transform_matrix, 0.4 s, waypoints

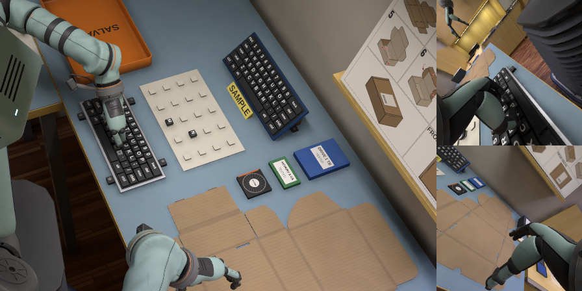R 445 -260 202, 0 0 -100, 100 0 0, 81, tips 13 -10 103, 18 89 104, 3 90 105. L 365 235 13, 1 0 -100, -18 98 0, 6, tips 14 -25 90, 15 -50 92, 6 -37 58. Base. Camera 238 -795 1393, 21 56 -80, 96 -26 7
right matrix: 0.000 1.000 -0.004 0.445 1.000 0.000 0.001 -0.260 0.001 -0.004 -1.000 0.202; gripper: 0.081; thumb: 0.013 -0.010 0.103; index: 0.018 0.089 0.104; middle: 0.003 0.090 0.105
left matrix: -0.984 -0.177 0.006 0.365 -0.177 0.984 -0.001 0.235 -0.005 -0.002 -1.000 0.013; gripper: 0.006; thumb: 0.014 -0.025 0.090; index: 0.015 -0.050 0.092; middle: 0.006 -0.037 0.058
base: 0.000 0.000 0.000

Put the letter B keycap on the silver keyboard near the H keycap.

right matrix: 0.000 1.000 -0.001 0.445 1.000 0.000 0.000 -0.260 0.000 -0.001 -1.000 0.202
left matrix: -0.982 -0.191 -0.002 0.366 -0.191 0.982 -0.006 0.235 0.003 -0.005 -1.000 0.012; gripper: 0.007; thumb: 0.014 -0.024 0.090; index: 0.015 -0.051 0.092
base: 0.001 0.001 0.000
